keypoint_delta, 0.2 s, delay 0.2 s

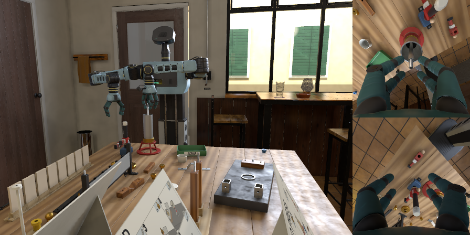R -392 286 1706, 0 100 0, 87 0 50, 68, tips 19 -42 131, 19 42 131, -19 42 131, -19 -42 131. L -160 236 1637, 0 100 0, -70 0 72, 26, tips 18 21 131, 19 -21 131, -19 -20 131, -19 21 131. Base. Camera 514, 0 18 98, 100 1 0

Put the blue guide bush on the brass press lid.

R437566463562499452437499547t500500500i500502500m500501500r500499500 L534446492502499495499499504t500500500i500500500m500500500r500500500 B500500500
